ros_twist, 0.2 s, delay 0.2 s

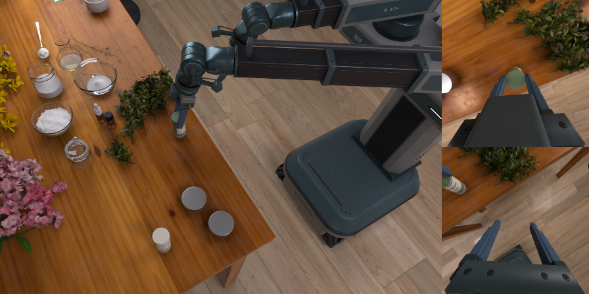R 586 -343 104, 28 -21 -94, -61 -79 -1, 66. L 780 -255 93, 19 -6 -98, -33 -94 0, 42. Camera 1027 325 986, -29 -42 -86, -86 50 5

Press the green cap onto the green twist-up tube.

right_twist: {linear: {x: -0.001, y: 0.002, z: -0.028}, angular: {x: 0.00, y: 0.00, z: 0.00}}
right_gripper: {position: 0.066}
left_twist: {linear: {x: 0.001, y: 0.001, z: -0.024}, angular: {x: 0.00, y: 0.00, z: 0.00}}
left_gripper: {position: 0.033}
